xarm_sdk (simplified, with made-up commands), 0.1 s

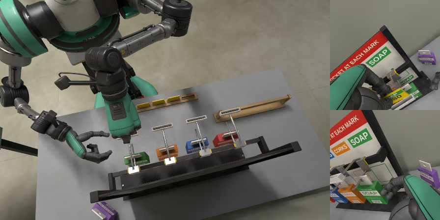R 546 -118 941, 23 87 -44, 96 -27 -3, 51, tips 15 14 124, 24 80 125, 7 79 125, -10 40 66, -22 40 59. L 591 -27 1092, 0 1 -100, -96 26 1, 0, tips 15 -38 124, 25 -50 126, 7 -52 125, -10 -43 56, -22 -42 51. Base. Camera 784 16 1605, -35 16 -92, 47 88 -3
right.set_servo_cartesian([545.6, -118.4, 941.4, -175.6, -63.6, 70.4])
right.set_gripper_position(449)
right.move_thumb(14.6, 13.8, 124.0)
right.move_index(24.1, 79.6, 125.3)
right.move_middle(6.8, 79.4, 125.1)
right.move_ring(-9.7, 40.0, 65.6)
right.move_little(-21.8, 39.5, 59.2)
left.set_servo_cartesian([591.3, -27.4, 1091.9, 179.7, 0.3, -105.3])
left.set_gripper_position(0)
left.move_thumb(15.4, -37.6, 124.2)
left.move_index(24.6, -50.5, 125.8)
left.move_middle(7.3, -52.3, 125.0)
left.move_ring(-10.1, -43.2, 55.7)
left.move_little(-22.0, -42.1, 50.8)
base.move(0.0, 0.0, 0.0)

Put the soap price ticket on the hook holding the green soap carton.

right.set_servo_cartesian([545.6, -118.3, 941.5, -175.6, -63.6, 70.5])
right.move_thumb(14.8, 13.9, 123.9)
right.move_index(24.0, 79.9, 125.0)
right.move_middle(6.8, 79.5, 125.1)
right.move_ring(-9.8, 40.0, 65.7)
right.move_little(-21.7, 39.5, 59.3)
left.set_servo_cartesian([591.2, -26.4, 1090.6, 180.1, 0.0, -104.8])
left.move_thumb(17.6, -55.1, 117.7)
left.move_index(21.2, -41.1, 122.0)
left.move_middle(6.0, -44.4, 121.0)
left.move_ring(-10.4, -42.6, 55.9)
left.move_little(-21.5, -41.7, 50.7)
base.move(0.0, 0.1, 0.0)
